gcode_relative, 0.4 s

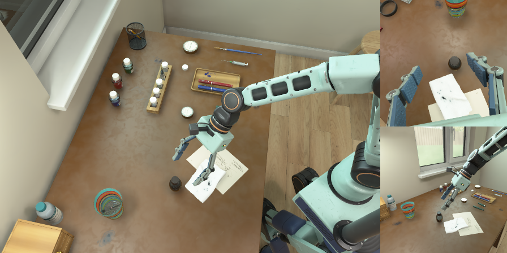R 341 431 169, -4 58 -81, 100 8 1, 93. Camera 29 638 1054, 42 -29 -86, -55 -83 1

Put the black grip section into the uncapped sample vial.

G91 G1 X-7.8 Y-9.1 Z16.3 A0.0 B0.3 C0.1 S96.2
